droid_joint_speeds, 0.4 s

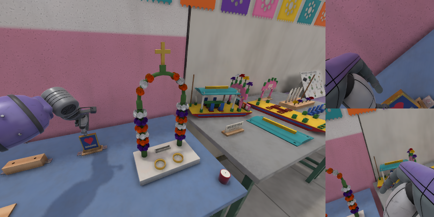R joints 136 130 -57 125 -48 63 -144, 303 -367 380, 39 68 -62, 92 -34 21, 42, tips 15 8 124, 15 85 125, 7 44 74, -10 40 66. L joints 119 48 -79 84 51 -73 51, 682 295 129, 5 11 -99, -97 -24 -8, 12, tips 15 -28 124, 15 -66 125, 6 -43 74, -10 -40 66. Torso joints 298. Base. Head -6 26. Camera 211 -9 451, 90 -9 -43, -10 -99 0

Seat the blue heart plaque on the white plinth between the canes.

[0.00, 0.00, 0.00, 0.00, 0.00, 0.00, 0.00, 0.57, 0.000, 0.000, 0.000, 0.000, 0.000, 0.000, 0.000, 0.000, 0.000, 0.000, 0.000, 0.000, -0.03, 0.00, 0.00, -0.03, -0.01, 0.04, 0.00, 0.88, 0.000, 0.000, 0.000, 0.000, 0.000, 0.000, 0.000, 0.000, 0.000, 0.000, 0.000, 0.000, 0.000, 0.000, 0.000, 0.000, 0.00, 0.00]
